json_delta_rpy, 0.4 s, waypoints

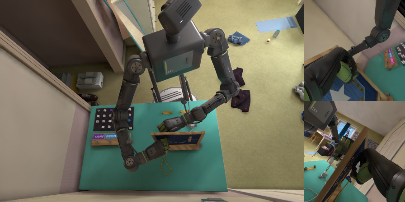R 446 -198 242, -16 71 -68, -9 68 73, 0, tips 18 38 107, 19 52 109, 6 45 63, -10 43 56, -22 42 51. L 377 -212 237, 13 -72 -69, 4 69 -72, 0, tips 18 -37 105, 19 -52 107, 7 -43 72, -10 -40 64, -21 -39 57. Base. Camera 636 -207 1206, -42 0 -91, 30 94 -14

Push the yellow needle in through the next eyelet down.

{"right": {"position": {"x": -0.1, "y": 0.0, "z": 0.0}, "thumb": {"thumb_x": 2.1, "thumb_y": 10.9, "thumb_z": -5.1}, "index": {"index_x": 3.0, "index_y": -11.9, "index_z": -9.0}, "middle": {"middle_x": 0.0, "middle_y": 0.1, "middle_z": 0.0}, "ring": {"ring_x": -0.1, "ring_y": 0.1, "ring_z": -0.1}, "little": {"little_x": 0.3, "little_y": 0.0, "little_z": -0.1}}, "left": {"position": {"x": -0.1, "y": -0.1, "z": 0.0}, "thumb": {"thumb_x": 1.2, "thumb_y": -8.7, "thumb_z": -3.7}, "index": {"index_x": 1.7, "index_y": 8.5, "index_z": -4.4}, "middle": {"middle_x": 0.0, "middle_y": 0.0, "middle_z": -4.7}, "ring": {"ring_x": 0.1, "ring_y": 0.0, "ring_z": -4.2}, "little": {"little_x": 0.7, "little_y": -0.8, "little_z": -2.8}}}
